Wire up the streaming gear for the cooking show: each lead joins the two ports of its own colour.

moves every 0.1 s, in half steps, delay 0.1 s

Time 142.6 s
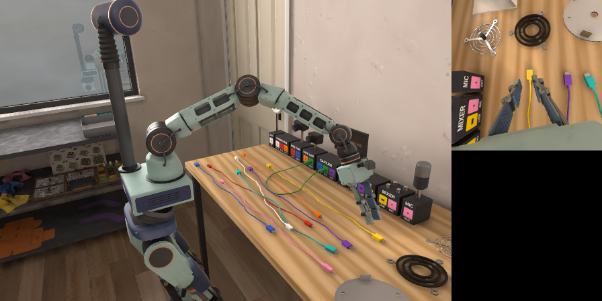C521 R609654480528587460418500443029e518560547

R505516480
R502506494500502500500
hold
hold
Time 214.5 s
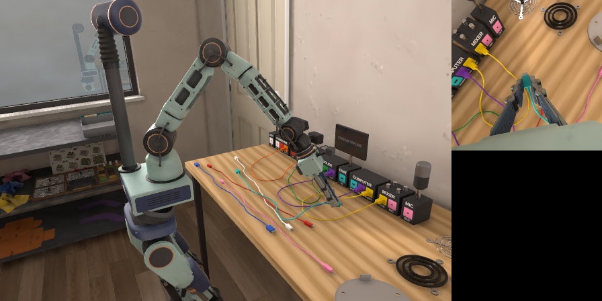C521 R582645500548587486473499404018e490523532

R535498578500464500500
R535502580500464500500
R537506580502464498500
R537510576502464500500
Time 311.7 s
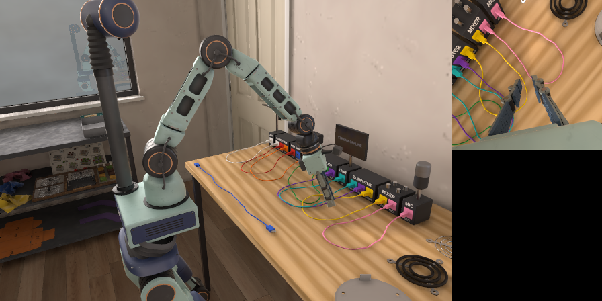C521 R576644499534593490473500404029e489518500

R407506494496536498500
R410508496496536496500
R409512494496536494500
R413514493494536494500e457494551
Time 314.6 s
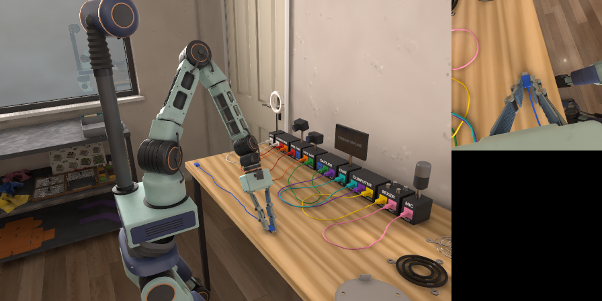C521 R526664496522587455411500455019e472526542

hold
hold
hold
hold
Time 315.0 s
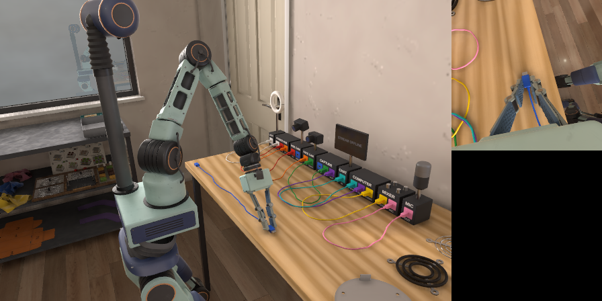C521 R526664496522587455411500455018e472526542

hold
R502490506500496500500
R507476514500492500500
R516456529500484500500
R525446547500476500500
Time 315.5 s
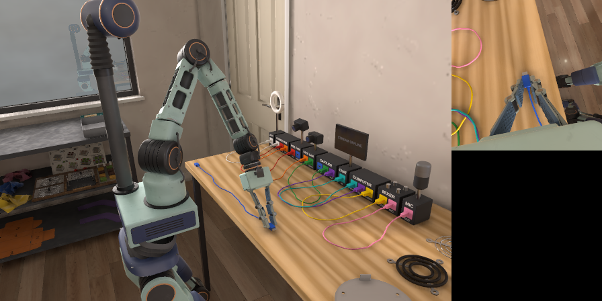C521 R527661497524587456412500453018e470524541

R534448562500468500500
R539458570500464500500
R543468577500464500500
R545474583500462500500
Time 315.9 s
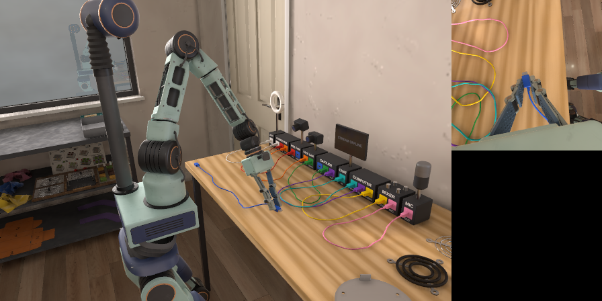C521 R533651510533587463425500434018e462517533

R545480581500462500500
R545484583500462498500
R545488583500464498500
R547490583502464500500
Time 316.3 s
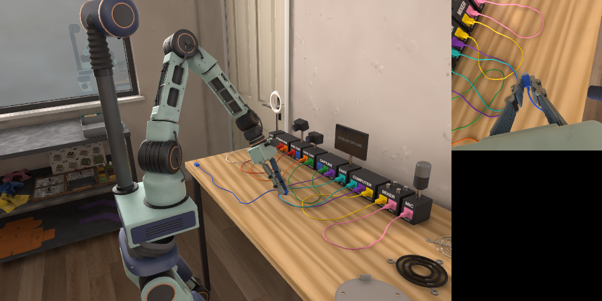C521 R543646528542586473446500416018e462516532

R549494581502464500500
R549496581502462500500
R547498583500462498500
R549500583502462498500
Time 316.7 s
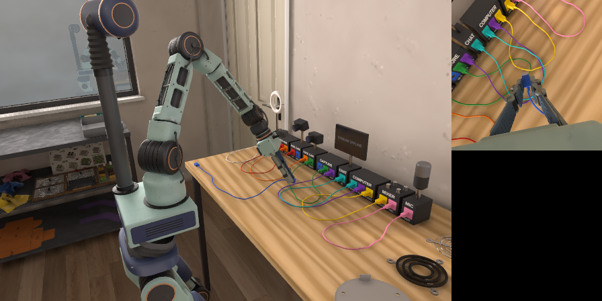C521 R553644547548587486472500404018e467518533

R549502583502462500500
R551504581502462500500
R551510579502462500500
R553514579502462498500
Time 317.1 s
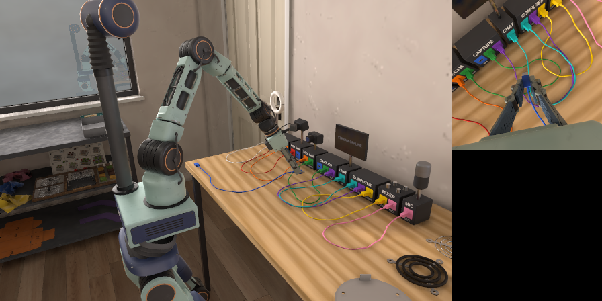C521 R564645565550586500500500400018e476522534

R555516577502462498500
R553520573502464500500
R552526567502468500500
R552530557502474498500
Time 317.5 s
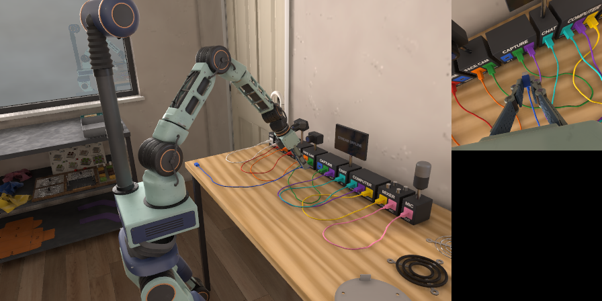C521 R575649583548586514528500404018e490530533

R545532543502484498500
R536530532502492500500e542542499
R523522519e528530500
R512512507
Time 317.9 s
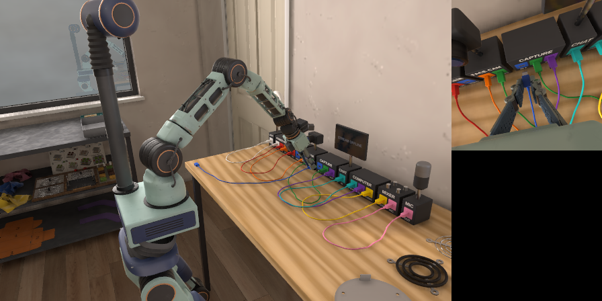C521 R585655593546586521540500409018e501540532

R502504502
R500502500
hold
hold
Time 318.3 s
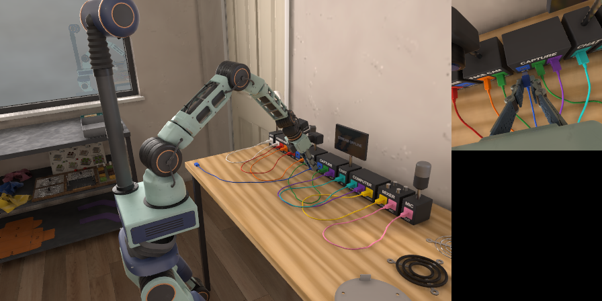C521 R587657594546586521541501409018e503542533

R504500504498498500500
R510500505
R514500505498498500500
R514500505
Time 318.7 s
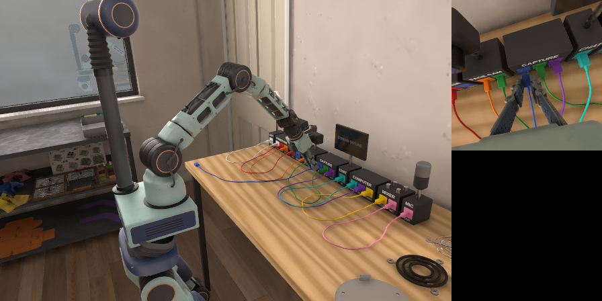C521 R588657595546586521541500409018e504543533

R514500507
R514502507
R512502505
hold
